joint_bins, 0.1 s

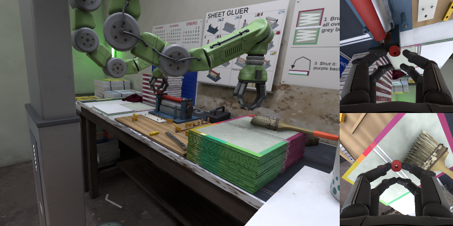R joints 28 -10 64 62 113 156 123, 447 -391 1037, 0 0 -100, 78 -63 1, 18, tips 19 -16 146, 18 17 146, -18 6 142, -18 -6 142. L joints -6 -3 40 78 99 142 106, 515 259 1010, 10 39 -91, -97 25 0, 33, tips 18 21 147, 18 -28 147, -18 -16 145, -18 17 146. Torso joints 834. Base. Camera -251 -766 1185, 63 74 -25, 77 -64 5

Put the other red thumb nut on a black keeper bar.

128 128 128 128 128 128 128 5 128 128 128 128 128 128 128 128 128 128 128 128 128 128 128 128 128 128 128 67 128 128 128 128 129 128 128 127 128 128 128 128 128 128 128 128
